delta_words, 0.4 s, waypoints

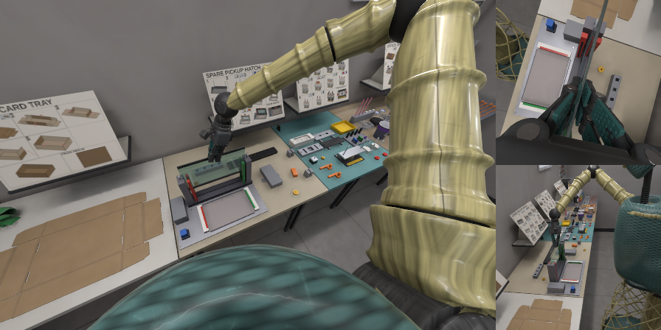R -142 500 489, -31 94 -15, -42 1 91, 4. Base. Head -11 48. Camera 762, 0 75 67, 100 0 0

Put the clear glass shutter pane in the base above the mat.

R right 1 down 54 tipaway 0 close 4 B500500500
